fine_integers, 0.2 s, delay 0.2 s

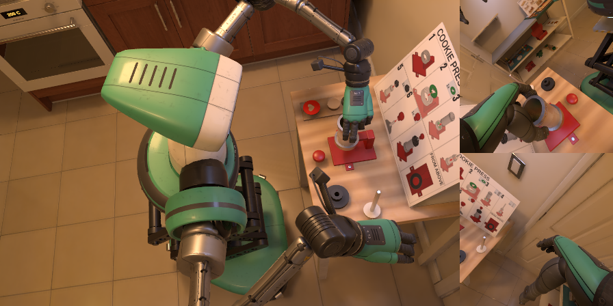R 409 -341 381, 0 0 -100, 100 0 0, 96, tips 15 -12 123, 21 106 124, 4 106 125, -13 107 122, -28 104 102. L 464 44 152, 0 1 -100, 17 98 1, 60, tips 15 -10 124, 24 -85 125, 7 -86 125, -10 -40 66, -21 -39 59. Base. Camera 265 -529 1224, -12 45 -88, 98 -9 -18
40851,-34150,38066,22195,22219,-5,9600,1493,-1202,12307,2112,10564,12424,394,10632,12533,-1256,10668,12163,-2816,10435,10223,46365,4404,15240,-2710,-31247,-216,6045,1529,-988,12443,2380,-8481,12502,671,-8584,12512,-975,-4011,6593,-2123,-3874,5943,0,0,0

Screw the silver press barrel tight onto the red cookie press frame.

40978,-34180,38014,22199,22223,-13,9600,1492,-1200,12307,2112,10562,12425,393,10631,12533,-1256,10665,12164,-2816,10434,10224,46474,4440,15206,-799,-31398,-104,3506,1632,-3283,12142,2302,-7176,12405,580,-7429,12326,-975,-4006,6312,-2026,-3862,5658,0,-3,1
